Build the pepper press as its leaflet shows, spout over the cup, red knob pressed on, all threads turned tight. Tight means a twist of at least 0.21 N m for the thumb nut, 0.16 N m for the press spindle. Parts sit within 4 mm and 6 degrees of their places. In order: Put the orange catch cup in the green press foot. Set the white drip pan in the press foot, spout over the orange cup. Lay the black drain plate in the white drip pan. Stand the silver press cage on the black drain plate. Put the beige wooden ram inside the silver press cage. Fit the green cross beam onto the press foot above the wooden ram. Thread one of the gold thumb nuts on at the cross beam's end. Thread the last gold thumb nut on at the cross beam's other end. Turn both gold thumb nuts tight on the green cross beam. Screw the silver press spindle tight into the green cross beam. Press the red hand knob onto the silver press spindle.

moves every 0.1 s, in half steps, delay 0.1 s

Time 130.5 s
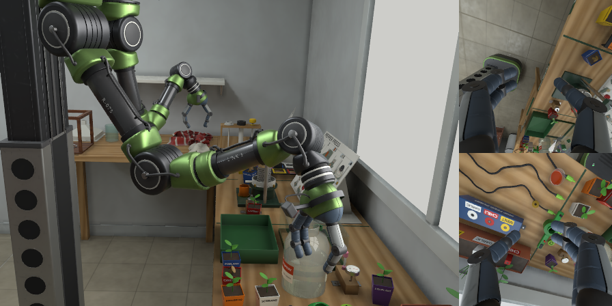C516 R545601427500600501448499585049t500466645i512533647m488533647e461573473 L467590688500600500597500523060t500539645i512462647m488462647e418589626

hold
hold
hold
R496520501m500499500
R493544498t500506499i500495499m500495499
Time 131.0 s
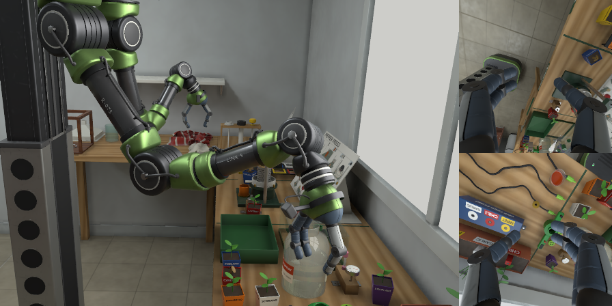C516 R545601426500600501448499585049t500466645i512533647m488533647e461573473 L468590688500600500597500523060t500539645i512462647m488462647e418589626

R490578498t500503500i500497500m500497500
R490598498499502499500t500508499i500494499m500494499
R490616498t500499500i500500501m500500501
R492626500m500501500
R493630501t500497501
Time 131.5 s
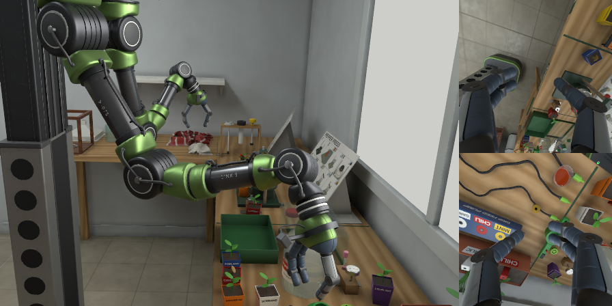C516 R544621426500600501449500586042t500470645i512530647m488529647e456577475 L467590688500600500597500523060t500539645i512462647m488462647e418589626

R494630500
R496620501
R497604500
R497580500
R497560500
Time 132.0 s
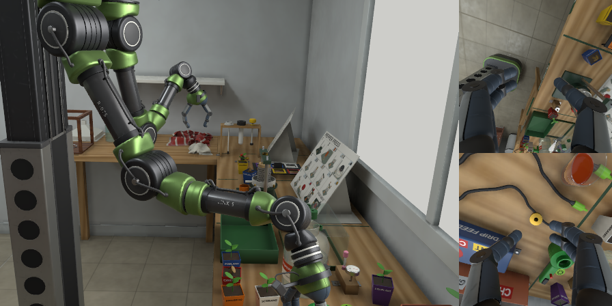C516 R543644426500600500449500586044t500469646i512530647m488530646e456577475 L467590688500600500597500523060t500539645i512462647m488462647e418589626

R497536500
hold
hold
hold
hold
R497518500t500505500i500494500m500495500 L514500492500508500500t500495501i500505500m500505500
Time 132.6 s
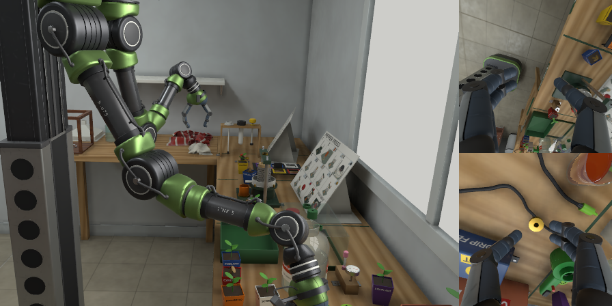C516 R543649426500600500449500586044t500469646i512530647m488530646e456577475 L467590688500600500597500523060t500539645i512462647m488462647e418589626

R497536500499500501500 L533502485500518500500
R499550499t500505500i500494500 L557506473500530500500t500495500i500505500m500505500
R500548500t500505500i500494500m500495500 L576508466500538500500t500495500i500505500m500505500
R500534500t500505500i500494500m500495500 L589508459500544500500t500495500i500505500m500505500
R497518500t500505500i500494500 L597508457499546499500t500497500i500502500m500502500
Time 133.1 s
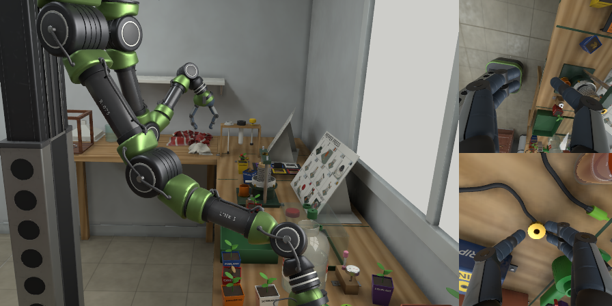C516 R543657426499600500449500586028t500477646i512521647m488523646e459575474 L479591683499600500600501504045t500531646i512469647m488469647e422588627

Rt500505500i500494500m500495500 L603508454499548499500t500494499i500505499m500505499
Rt500505500i500498499m500496500 L606510451499550499500t500498500i500502500m500502500
Rt500500499m500496500 L607510450499550499500t500501500
Rt500503499i500497499m500499500 L611512449499550499500t500502500
Rt500506498i500493498m500497499 L614510449500550497500
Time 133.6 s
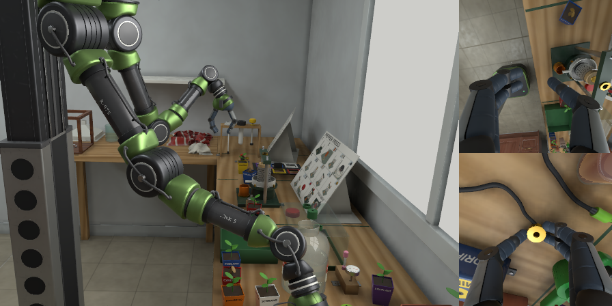C516 R543658426500600500449500586023t500479646i512519647m488519647e459575474 L501593674499600500595501470040t500529645i512472647m488472647e432585630

Rt500508498m500496499 L619510447500550497500
L620510446500550497500
R497494500 L621510445499548499500
R497474500i500493498m500496498 L613510447499544499500
R497448500t500507498m500495498 L601508453499538499500
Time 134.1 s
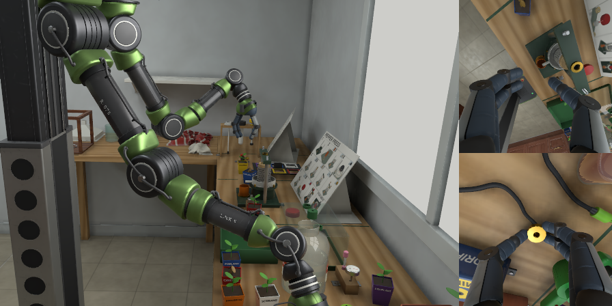C516 R543656426500600500449500586021t500480646i512519647m488519646e459575474 L528596662499600500578501437041t500530645i512472647m488472647e446579632

R499414501 L580506462500532497500
R497388503 L560504473500524497500
R498368507500498500500t500508497i500492498 L536502482
R498362516500496500500t500509497i500491498m500494498
R502360531500492500500
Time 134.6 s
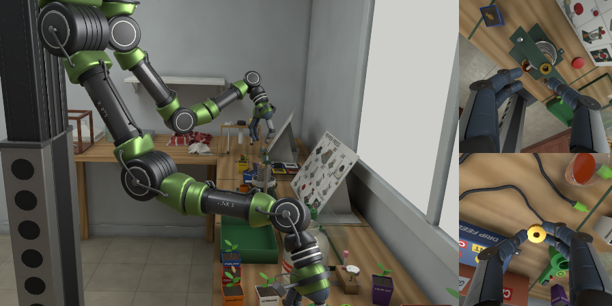C516 R543636427500600499448501585021t500481645i512519647m488519646e454578476 L538597658500600500569500428041t500530645i512472647m488472647e455574632

R505366551500486500500i500491497
R507380574501480501500
R508396595501474501500
R510416612501470501500
R513434626501464501500
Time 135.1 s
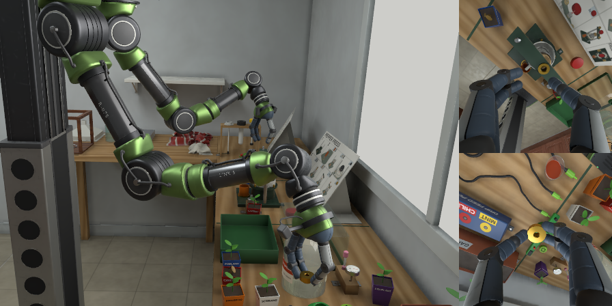C516 R545613441500600499437501577021t500481645i512518647m488519646e454579481 L538597658500600500569500428041t500530645i512472647m488472647e455574632

R514452636501462501500
R515466640500460500500
R515474643500460500500
R514478642501458499500
R514476642503458500500
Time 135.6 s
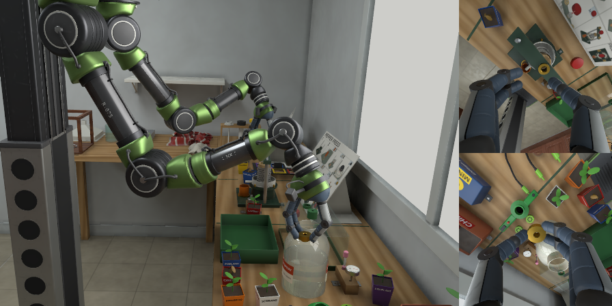C516 R548605469500600499418501557021t500481645i512518647m488519646e454581490 L538597658500600500569500428041t500530645i512472647m488472647e455574632

R514478642503458500500
R517476642501458501500
R517478642500458500500
R515476643500460500500
R514478642500460500500
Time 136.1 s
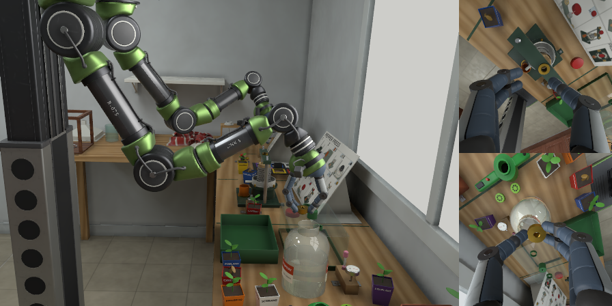C516 R552601498500600499405500531021t500481645i512518647m488519646e456579499 L538597658500600500569500428041t500530645i512472647m488472647e455574632

R514476642503460500500
R514476639503460500500
R513478629503464500500
R512482613501468499500
R508484589500476500500
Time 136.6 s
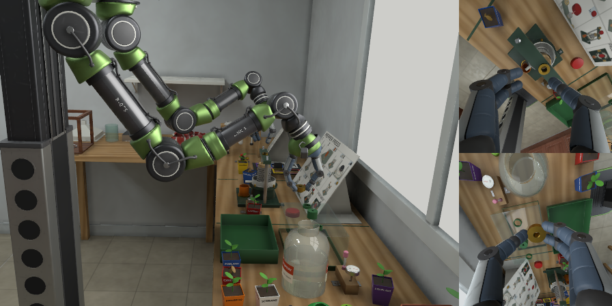C516 R555597526500600499400500505021t500481645i512518647m488519646e460576508 L538597658500600500569500428041t500530645i512472647m488472647e455574632

R506488567500482500500
R503492541501488499500
hold
R498496504
hold
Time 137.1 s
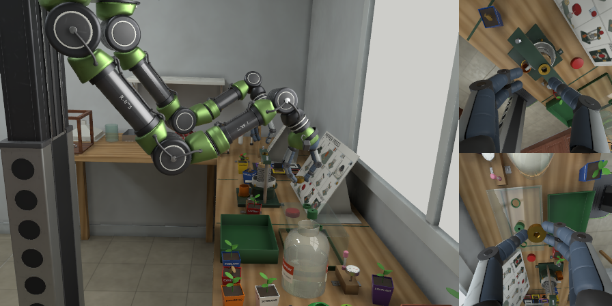C516 R556596535500600499400500497021t500481645i512518647m488519646e462574512 L538597658500600500569500428041t500530645i512472647m488472647e455574632

hold
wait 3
R499498496
R497498494
hold
hold
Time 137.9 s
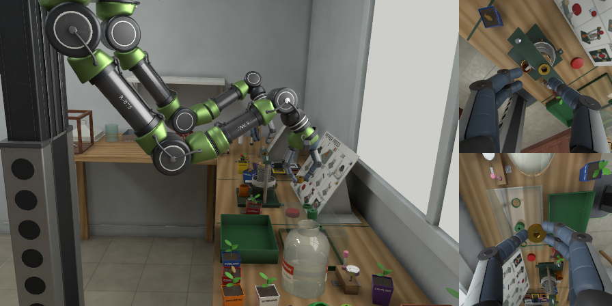C516 R556596534500600500400500497021t500481645i512518647m488519646e462574511 L538597658500600500569500428041t500530645i512472647m488472647e455574632

hold
hold
B500504500
B499511500
B497520499
B496528499
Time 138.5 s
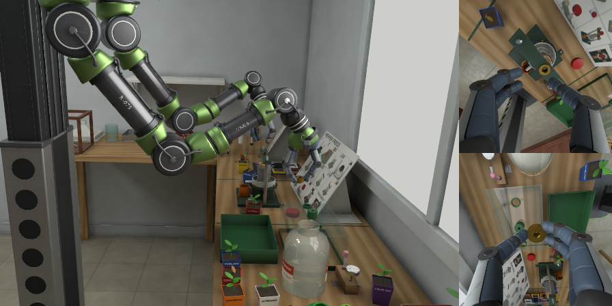C516 R556596536500600500400500497021t500481645i512518647m488519646e461574515 L538597660500600500569500428041t500530645i512472647m488472647e454574636

B496536499
R497496508499500501500 B496543499
R498498504 B495549499
B494554499
B493558499
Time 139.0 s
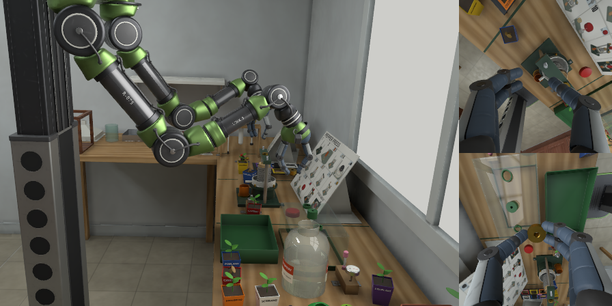C516 R553596558500600499400500497021t500481645i512518647m488519646e458574539 L535597682500600500569500427041t500530645i512472647m488472647e451574660

B493561498
B493563498
B493564498
B492564499
B493563499
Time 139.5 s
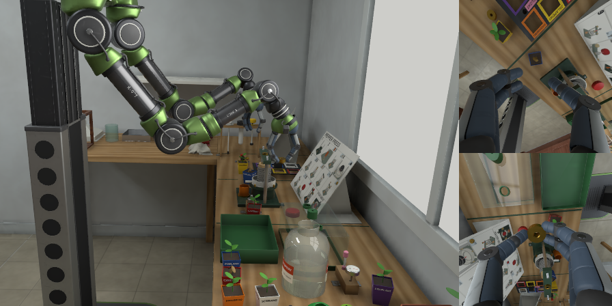C516 R548596590500600499400500498021t500481645i512518647m488519646e453574572 L531597714500600500568500427041t500530645i512472647m488472647e447574693

B493561499
B494558498
B494554498
B494548499
B495542499
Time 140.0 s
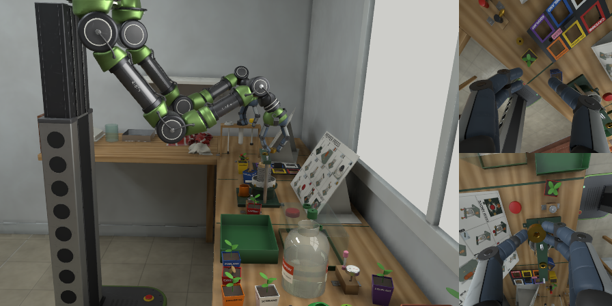C516 R544596623499600499400499498021t500481645i512518647m488519646e449574601 L528597747500600500568500427041t500530645i512472647m488472647e444574722

B496535499
B497528499
B498520500
B499512500
hold
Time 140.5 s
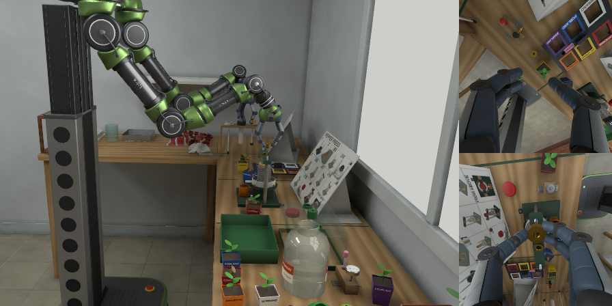C516 R542596636500600499400500498021t500481645i512518647m488519646e448574614 L526597760500600500568499426041t500530645i512472647m488472647e443574736

hold
hold
hold
R497498503
hold
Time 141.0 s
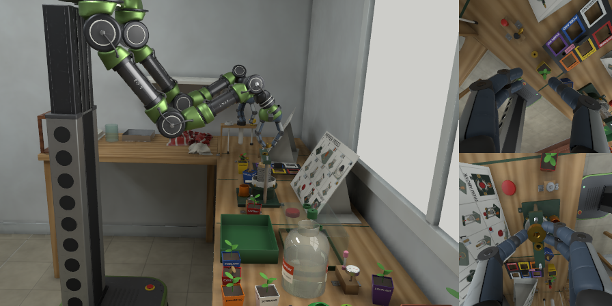C516 R542596635500600500400499498021t500481645i512518647m488519646e448574615 L526597759500600500568500426041t500530645i512472647m488472647e443574736

hold
hold
hold
L496520493t500499500i500502500m500501500
L493548493t500498500m500502500
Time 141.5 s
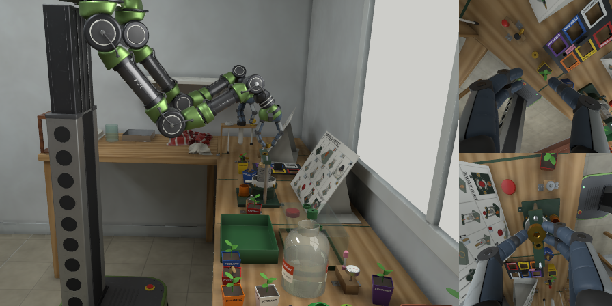C516 R542596636500600499400500498021t500481645i512518647m488519646e448574615 L526597760500600500568500426041t500530645i512472647m488472647e442574736

L492582491t500494499i500505499m500505499
L493606490t500499500i500502500m500501500
L493624490i500499500
L493634490
L493638493
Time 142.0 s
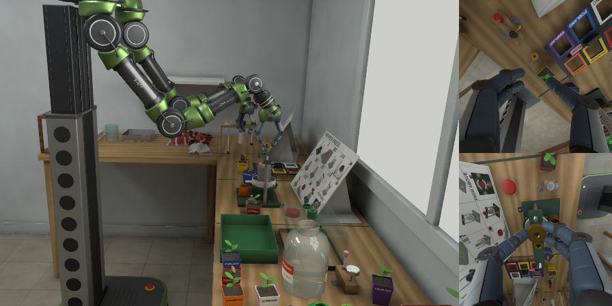C516 R542596636500600499400500498021t500481645i512518647m488519646e448574615 L525616758500600500568500426036t500527645i512474646m488474646e437578733

L494638494
L496626496
L497612497501498499500
L496588498
L497566500
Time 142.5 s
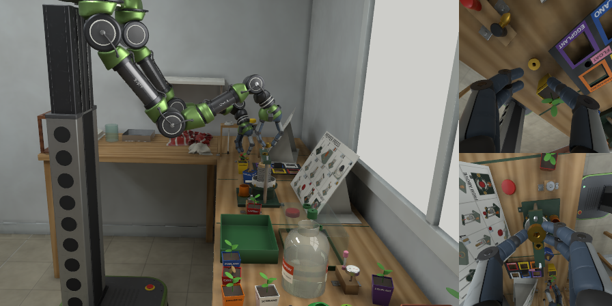C516 R542596636500600499400500498021t500481645i512518647m488519646e448574615 L525642758500600500568500427037t500528645i512473647m488474647e436579732

L497538500
L499518499
hold
hold
hold
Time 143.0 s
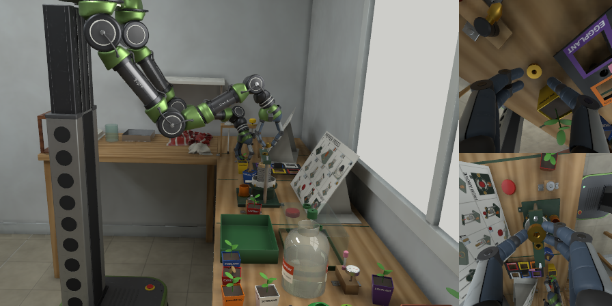C516 R542596636500600499400500498021t500481645i512518647m488519646e448574615 L525649758500600500568500427037t500528645i512473647m488474647e436579732

R497492491 L497516497t500497500i500504500m500504500
R495488486501498499500 L497534500t500496500i500505500m500505500
R495488486 L497546500t500496500i500505500m500505500
R496492490 L497546500t500496500i500505500m500505500
L497532497t500496500i500505500m500505500
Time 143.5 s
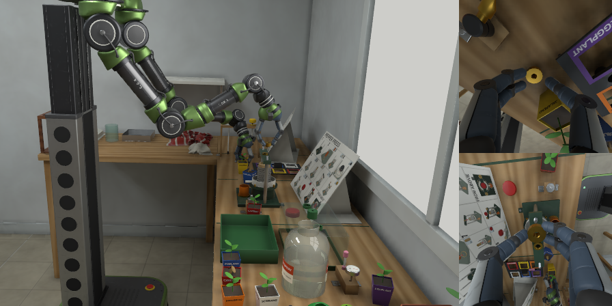C516 R542594634500600500400500498021t500481645i512518647m488519646e448574614 L525655758500600500568500427027t500523645i512478647m488479647e438578733

L497518497501500501500t500496500i500505500m500505500
Rt500508498i500491497m500493498 Lt500499500i500505500m500499500
Lt500498499i500502499m500502499
Lt500494498i500503498m500504498
Lt500493497i500504498m500506498
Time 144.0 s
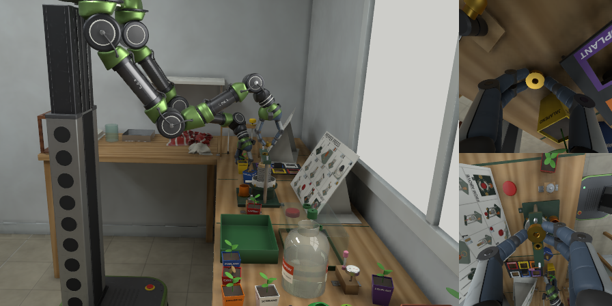C516 R542594634500600500400500498021t500480646i512518647m488519646e448574614 L525658758499600501568501427022t500521645i512481646m488481646e438577733

Lt500495499i500503499m500504499
L499492499i500504499
L497474500
L499450499t500495499
L499418499t500494498i500505499m500505499
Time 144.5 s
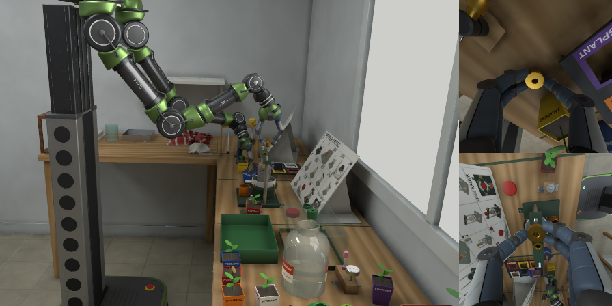C516 R542594634500600500400500498021t500480646i512518647m488519646e448574614 L525655758500600501568501427022t500521645i512481646m488482646e438578732

L499394493
L499378482t500493498i500506499
L504372466500498500500t500493498i500507498m500507498
L507380441499494501500
L512392417499490501500
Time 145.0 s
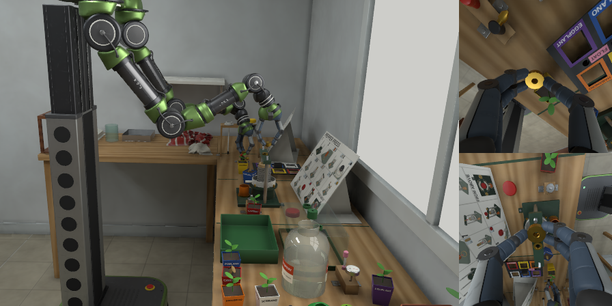C516 R542594634500600500400500498021t500480646i512518647m488519646e448574614 L526630752500600500570500428021t500520645i512481647m488482647e435580729

L515412397499488501500m500506498
L518426383500486500500
L521438375500486500500
L521444372500486500500
L521446372500486500500
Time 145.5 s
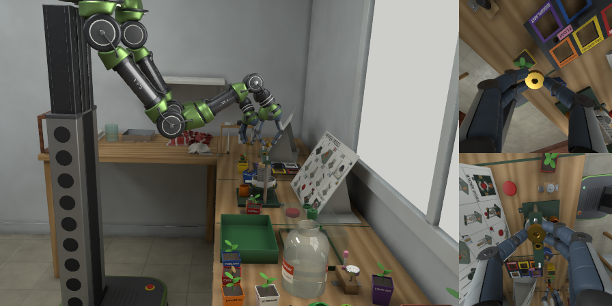C516 R542594634500600500400500498021t500480646i512518647m488519646e448574614 L531616729499600501576501435021t500520645i512481647m488482647e435582721

L520446370499486499500
L521446369499484499500
L521446369499484499500
L521446369500484500500
L520446370500484500500
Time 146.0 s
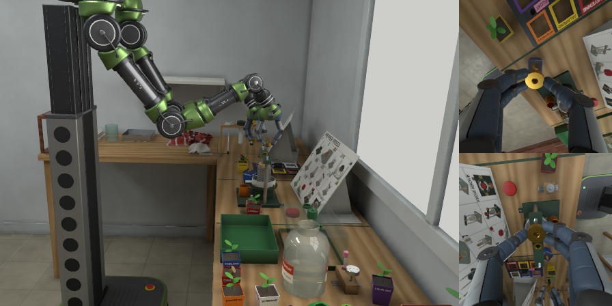C516 R542594634500600500400500498021t500480646i512518647m488519646e448574614 L535607705500600500582501443021t500520645i512481647m488482647e439580712

L521446372500484500500
L521446375499484499500
L519450384499484499500
L515458397499486499500
L510466418500488500500
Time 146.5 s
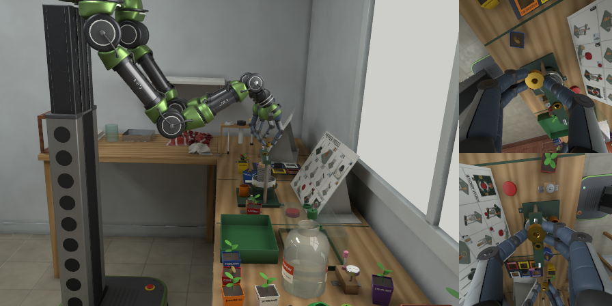C516 R542594634500600500400500498021t500480646i512518647m488519646e448574614 L540597681500600500588500452021t500520645i512481647m488482647e446576702

L508474439500492500500
L504482463
hold
hold
hold
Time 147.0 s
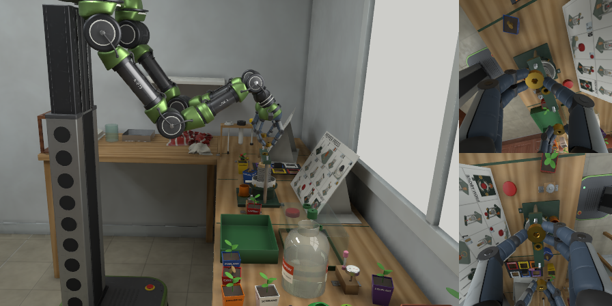C516 R542594634500600500400500498021t500480646i512518647m488519646e448574614 L541594673500600500590500456021t500520645i512481647m488482647e448574698

hold
hold
hold
R497498503 L497498503
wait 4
R497496500
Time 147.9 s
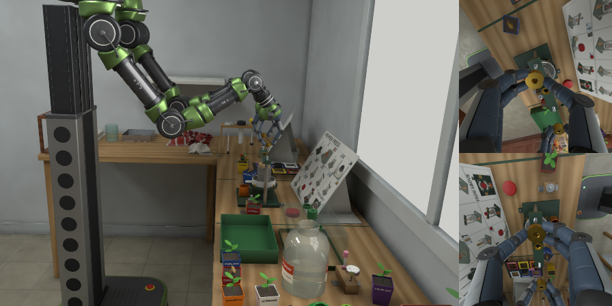C516 R542594635500600500400500498021t500480646i512518647m488519646e448574614 L541594674500600500590500456021t500520645i512481647m488482647e448574698

R497490500e503490500 L497490500e503490500
R497476500e503476500 L497478500e503476500
R497458500e503458500 L499458501e504458499
R497442500e506446500 L497442500e506446500
R497432500e507440502 L497432500e507440499
R497434500e507440502 L497434500e507440499
